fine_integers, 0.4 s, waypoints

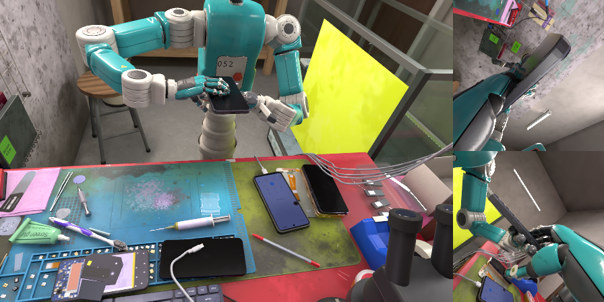R 325 -86 945, -2 75 -67, -4 67 75, 57, tips 9 -1 83, 14 65 82, 3 67 82, -8 65 80, -18 63 71. L 331 -66 998, -9 -46 88, 15 87 47, 18, tips 31 -70 49, 17 -95 64, 3 -101 67, -12 -97 63, -27 -83 54. Camera 834 -178 1273, -71 19 -68, 16 98 10
32512,-8644,94481,758,-28637,-12822,5721,946,-118,8259,1388,6536,8226,258,6651,8244,-833,6531,7971,-1771,6271,7058,33070,-6601,99757,4902,-481,-1660,1803,3128,-6998,4882,1748,-9461,6428,303,-10121,6736,-1162,-9691,6297,-2651,-8259,5411

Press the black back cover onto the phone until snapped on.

32427,-8623,94964,735,-28768,-12414,3796,945,-118,8259,1388,5436,8326,258,5251,8244,-831,5676,8061,-1795,6348,7020,33056,-6705,100186,4922,-476,-1661,1895,3131,-6945,4913,1768,-9538,6307,303,-10055,6725,-1211,-9772,6175,-2553,-7894,5888
